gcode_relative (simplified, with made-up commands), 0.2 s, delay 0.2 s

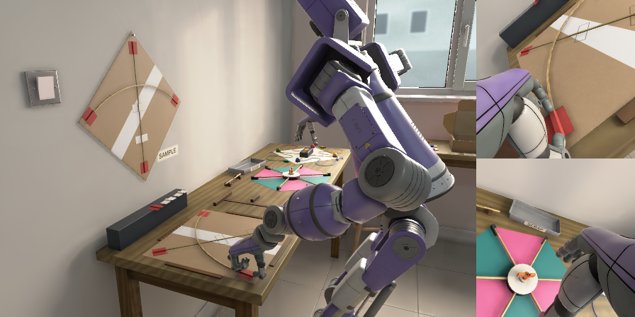R 335 -484 195, 0 0 -100, 89 -45 0, 96, tips 15 -12 123, 21 106 124, 4 106 125, -13 107 122. L 232 327 3, 2 0 -100, -100 7 -2, 20, tips 17 -22 107, 17 -70 108, 7 -43 67, -10 -41 60. Base. Camera -157 1078 561, 46 -85 -27, -88 -47 -2

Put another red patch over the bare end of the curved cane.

T2 G91 G1 X0.0 Y0.0 Z0.0 A0.0 B0.0 C0.0 S17.2
